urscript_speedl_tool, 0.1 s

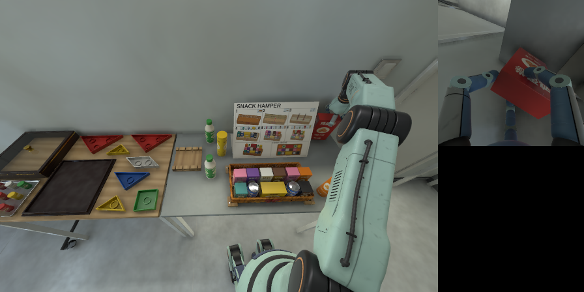R 614 520 604, 31 93 19, -94 27 19, 52, tips 0 -32 145, 32 15 146, -30 16 146. Base. Camera 1490, 0 78 63, 100 0 0

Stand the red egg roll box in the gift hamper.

speedl(in_tool([0.045, -0.042, -0.222, 0.00, 0.00, 0.00]), a=5)
rq_move(189)
set_thumb([0.000, 0.000, 0.000])
set_index([-0.006, 0.012, 0.002])
set_middle([0.000, 0.000, 0.000])
set_base([0.000, 0.000, 0.00])
